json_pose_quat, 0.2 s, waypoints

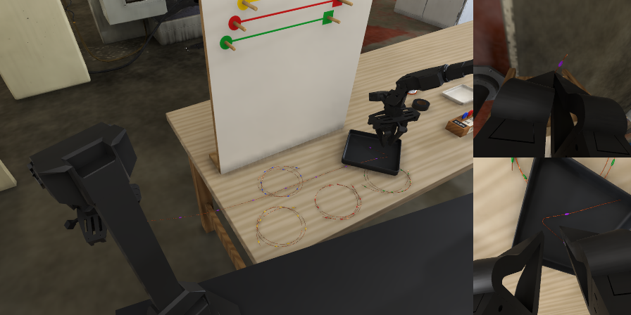R 438 -238 818, -4 2 -100, 5 100 1, 22. L 408 625 825, 26 2 -97, 97 3 26, 0. Camera -156 424 1476, 71 -20 -67, -31 -95 -5
{"right": {"position": [0.438, -0.238, 0.818], "rotation": [0.022, -0.024, -0.999, -0.008], "gripper": 0.022}, "left": {"position": [0.408, 0.625, 0.825], "rotation": [0.087, 0.691, 0.711, 0.100], "gripper": 0.000}}

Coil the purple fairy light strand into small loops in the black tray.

{"right": {"position": [0.435, -0.213, 0.825], "rotation": [0.016, -0.224, -0.974, -0.008]}, "left": {"position": [0.408, 0.626, 0.825], "rotation": [0.087, 0.690, 0.711, 0.099]}}
